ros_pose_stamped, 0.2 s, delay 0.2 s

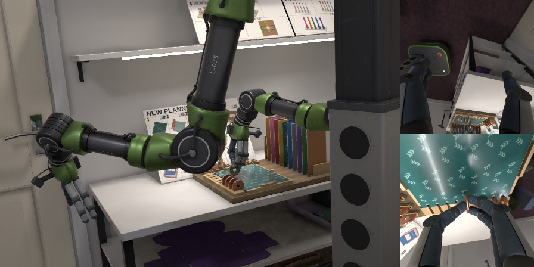R 526 -144 867, -3 27 -96, -97 22 10, 0, tips 0 -8 144, 12 8 146, -12 8 146. L 493 440 893, -2 -21 -98, 100 -7 0, 126, tips 0 75 145, 12 -74 147, -12 -74 147. Base. Camera -581 830 1295, 78 -59 -21, -61 -79 -8
right_pose: {position: {x: 0.5255, y: -0.1437, z: 0.8670}, orientation: {x: -0.614, y: 0.777, z: 0.117, w: 0.071}}
right_gripper: {position: 0.0000}
right_thumb: {thumb_x: 0.0000, thumb_y: -0.0078, thumb_z: 0.1437}
right_index: {index_x: 0.0115, index_y: 0.0080, index_z: 0.1459}
right_middle: {middle_x: -0.0115, middle_y: 0.0077, middle_z: 0.1459}
left_pose: {position: {x: 0.4929, y: 0.4405, z: 0.8930}, orientation: {x: 0.727, y: 0.678, z: -0.077, w: 0.070}}
left_gripper: {position: 0.1261}
left_thumb: {thumb_x: 0.0000, thumb_y: 0.0754, thumb_z: 0.1451}
left_index: {index_x: 0.0115, index_y: -0.0741, index_z: 0.1465}
left_middle: {middle_x: -0.0115, middle_y: -0.0741, middle_z: 0.1465}
base: {forward: 0.0000, left: 0.0000, turn_left: 0.000}

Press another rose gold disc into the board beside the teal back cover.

right_pose: {position: {x: 0.5260, y: -0.1410, z: 0.8613}, orientation: {x: -0.613, y: 0.778, z: 0.118, w: 0.071}}
right_thumb: {thumb_x: 0.0000, thumb_y: 0.0173, thumb_z: 0.1286}
right_index: {index_x: 0.0115, index_y: -0.0149, index_z: 0.1330}
right_middle: {middle_x: -0.0115, middle_y: -0.0152, middle_z: 0.1330}
left_pose: {position: {x: 0.4930, y: 0.4406, z: 0.8929}, orientation: {x: 0.727, y: 0.678, z: -0.077, w: 0.070}}
left_thumb: {thumb_x: 0.0000, thumb_y: 0.0759, thumb_z: 0.1450}
base: {forward: -0.0001, left: 0.0000, turn_left: 0.000}
